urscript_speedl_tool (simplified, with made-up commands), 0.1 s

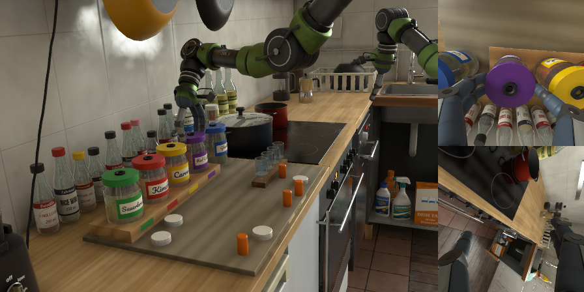R 501 231 1512, -24 65 72, -21 -76 62, 126, tips 0 -75 146, 12 74 147, -12 74 147. L -101 316 1209, 0 100 -1, -44 0 -90, 74, tips 0 45 145, 12 -46 146, -12 -47 146. Base. Camera 460, -2 28 96, 100 6 0

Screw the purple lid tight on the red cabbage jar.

right: speedl(in_tool([0.000, 0.000, 0.000, 0.00, 0.00, 0.00]), a=5)
right: rq_move(0)
right: set_thumb([0.000, 0.000, 0.000])
right: set_index([0.000, 0.000, 0.000])
right: set_middle([0.000, 0.000, 0.000])
left: speedl(in_tool([0.000, 0.000, 0.020, 0.01, 0.00, 1.97]), a=5)
left: rq_move(135)
left: set_thumb([0.000, -0.003, 0.009])
left: set_index([0.000, 0.000, 0.000])
left: set_middle([0.000, 0.000, 0.000])
set_base([0.000, 0.000, 0.00])
